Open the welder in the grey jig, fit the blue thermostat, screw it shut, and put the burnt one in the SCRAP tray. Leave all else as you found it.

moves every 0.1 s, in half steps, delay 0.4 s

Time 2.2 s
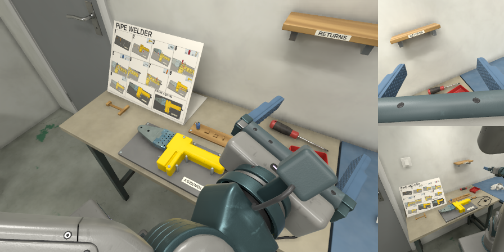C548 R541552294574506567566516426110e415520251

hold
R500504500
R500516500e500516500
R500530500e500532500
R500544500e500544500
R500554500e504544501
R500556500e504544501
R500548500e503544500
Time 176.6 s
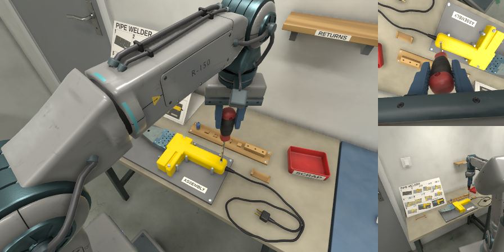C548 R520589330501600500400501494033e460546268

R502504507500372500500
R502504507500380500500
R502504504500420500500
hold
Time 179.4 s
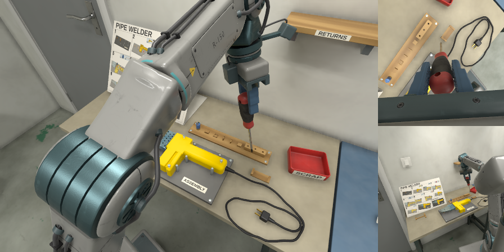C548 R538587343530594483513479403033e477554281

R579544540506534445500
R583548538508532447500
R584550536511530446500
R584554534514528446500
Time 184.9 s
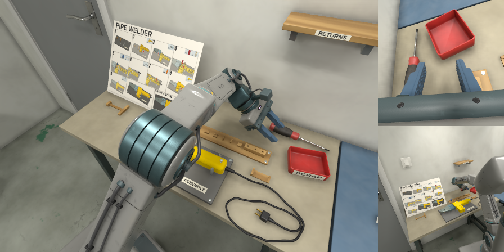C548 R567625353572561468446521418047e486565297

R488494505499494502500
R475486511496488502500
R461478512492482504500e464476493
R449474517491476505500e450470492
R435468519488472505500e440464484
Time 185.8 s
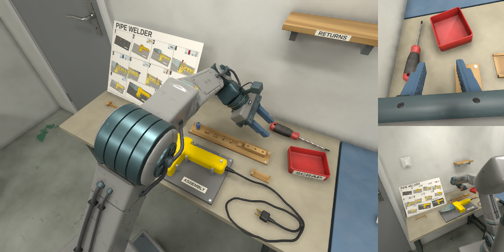C548 R558621356574562475458514411047e479560295

R398464491484454510500e420462431
R396470481487452510500e423468417
R397474474489450509500e429474407
R401480469489450509500
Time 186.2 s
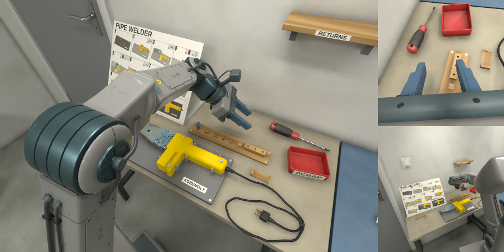C548 R538613358575565491488501401047e461550285

R405486465492450509500
R410494461494450510500e463498388
R414500459497450510500e477504387
R420506462499452510500e490510390
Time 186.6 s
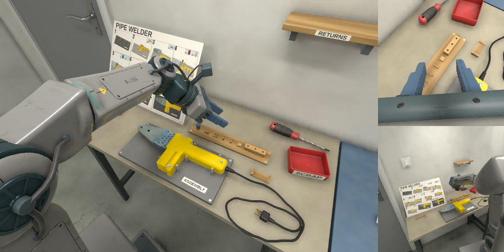C548 R517607353571570511523492403047e446545267

R427510463502456510500e496516395
R433514465504458508500e507520404
R442516470505460507500e515522413
R448518472505464507500e517522426
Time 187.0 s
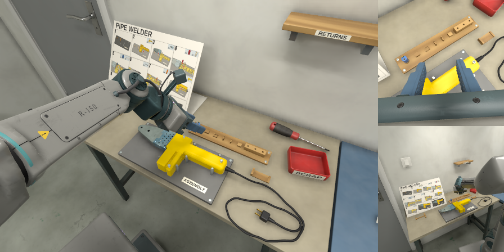C548 R500607345559574532555493417047e440545244

R456524474502468507500e517524439
R462530476499474504500e514520452
R470528480497480503500e511516465
R479522485499486502500e508510478
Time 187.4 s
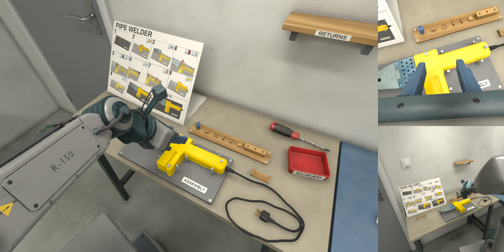C548 R487610339543575550577498436047e442549226

R491512492e505504488
Re503500497
hold
hold
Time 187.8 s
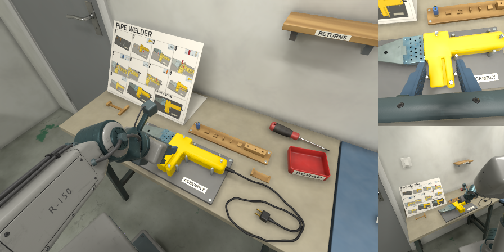C548 R481615335534576555585500447047e444552219

R504524508500498500519
R507548516
R512568523
R512570523
R510560519
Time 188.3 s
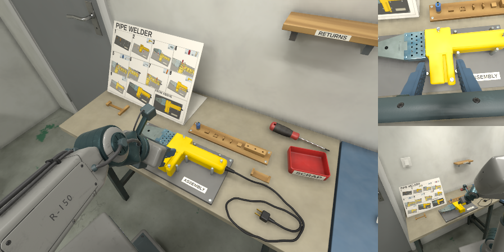C548 R480616334533576555586500449047e445553217

R506542515
R505520507
R502508504
hold
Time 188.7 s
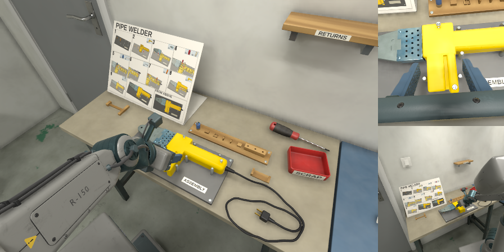C548 R482628338533576556586500450066e444549227

R500500500499500502500
hold
hold
R500500500500500500493
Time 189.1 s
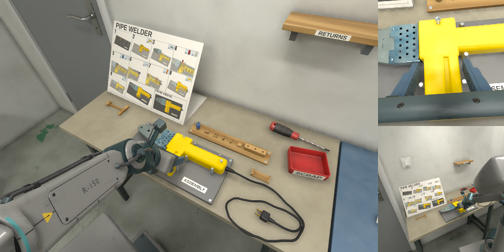C548 R483634340533576556586500450066e443547233

hold
R500500500500500500493
hold
R500500500500500500493
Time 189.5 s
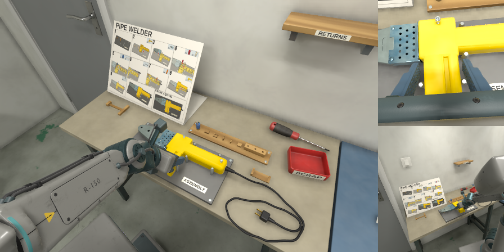C548 R483634340532577555586500450066e443547233

hold
hold
R500500500500500500504
hold
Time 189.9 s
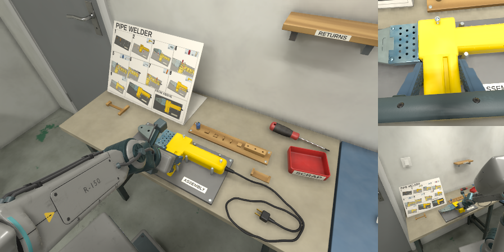C548 R483634340532577555586500450054e443547233

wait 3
R500494500
R500488500
R500482500
R500484500
R500490500
hold
hold
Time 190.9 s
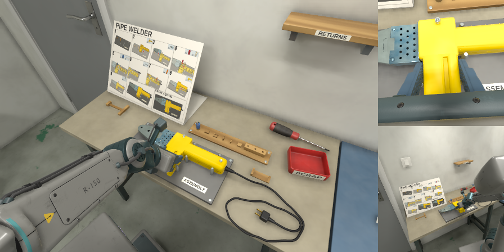C548 R483633340532577555586500450053e443547233

hold
R500504500
R500512500
R500516500
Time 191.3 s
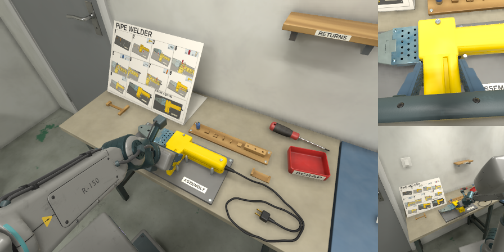C548 R483631340532577555586500450053e444548231

R498514499
hold
R500504500
hold
hold
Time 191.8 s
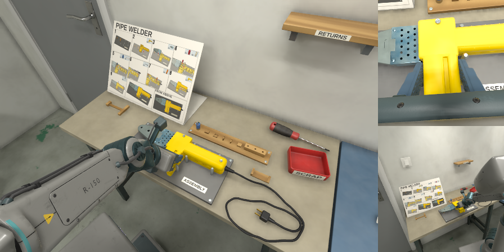C548 R483633340532577555586500450053e443547233

R500502500500500500513
R500500500
hold
hold
hold
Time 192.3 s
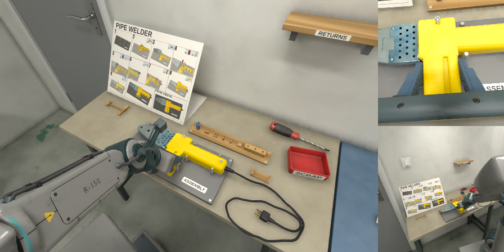C548 R483634340532577555586500450053e443547233

hold
R500476497
R498450493
R496432492
R495432493
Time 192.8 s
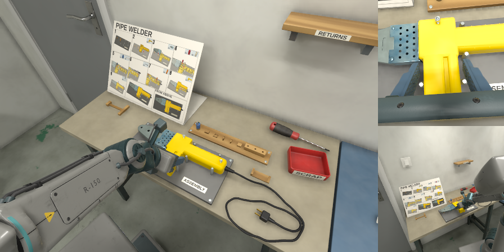C548 R483634340532577555586500450066e443547233

R497444495
R497458495
R498478499
hold
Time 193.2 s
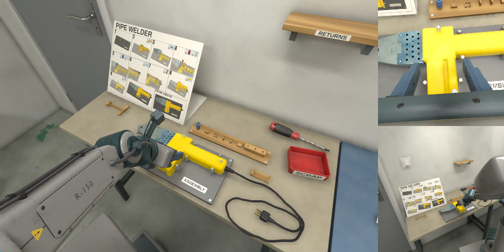C548 R482622339532577555587500450066e445550225

hold
hold
hold
R502498501501502498500
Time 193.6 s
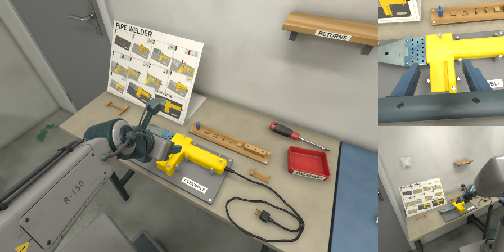C548 R482617338532577555587500450066e446551222

R506494505500504497500
R512490510497508497500
R520484519497512497500
R528480526497516495500
R534476531497520495500
R539472538495522493500
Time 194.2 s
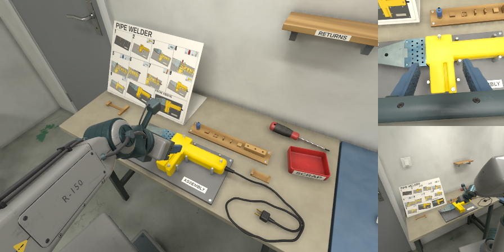C548 R482616339533577555586499449066e446551223

R547470544496526492500
R551470551496530492500e488484589
R555472556499534492500e493488599
R561476561499536492500e505492603
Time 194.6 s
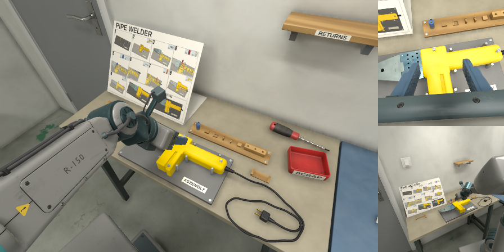C548 R489612344542577548579495438066e443547235

R566480565502536491500
R570486566504538493500
R575492566505540494500
R582500564508542494500e547520609
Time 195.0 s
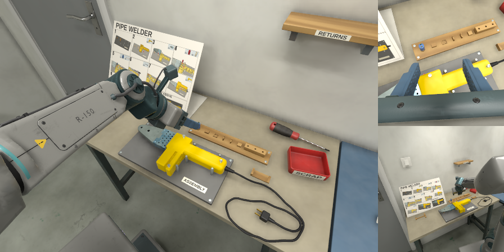C548 R498606353554575537565490425066e442545249

R586508559509542495500e560528602
R594514550512544495500e570536595
R596520544514544496500e572544589
R598528532515544497500e575548578
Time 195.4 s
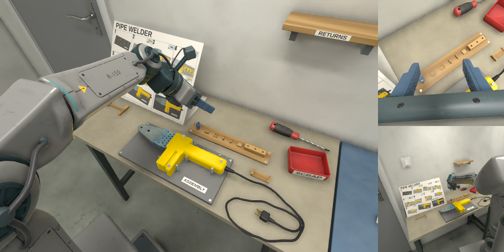C548 R512603367566572522542489410066e447545272

R600534521517544498500e577552567
R600536511517544498500e578554557
R598538501517542498500e578556547
R593540492515540497500e574556536
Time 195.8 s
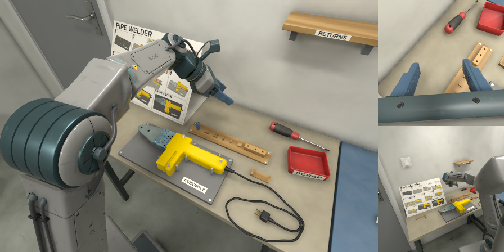C548 R530605378572569506512495401066e460553292

R585540482515538497500e566554527
R576538478514536499500e560550519
R567534475513532500500e554546514
R556530476511528499500e544540510
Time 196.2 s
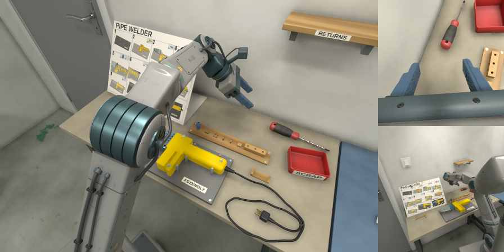C548 R551613380572569491481507402066e476564304

R545526477508522499500e535532505
R531518482506516499500e526522503
R520512488503510500500
R509506495
